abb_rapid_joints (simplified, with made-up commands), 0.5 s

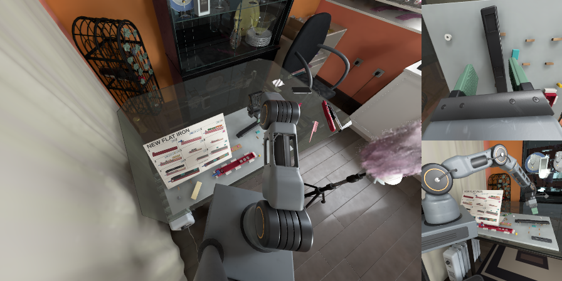R joints -6 65 64 -21 41 -116, 681 26 117, 22 -21 -95, -68 -74 1, 59. Torso joints 565. Base. Head 12 58. Camera 8 181 828, 52 11 -85, 21 -98 0
MoveAbsJ [-6.5,65.0,63.9,-21.0,41.4,-116.3], v10, fine, tool0;
g_MoveTo 59.2;
Set_torso [565.0];
Set_base [0.0,0.0,0.0];
Set_head [11.9,58.0];

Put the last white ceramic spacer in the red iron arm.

MoveAbsJ [-5.9,76.7,42.8,-19.7,48.8,-120.5], v200, fine, tool0;
Set_base [-0.2,0.0,0.0];
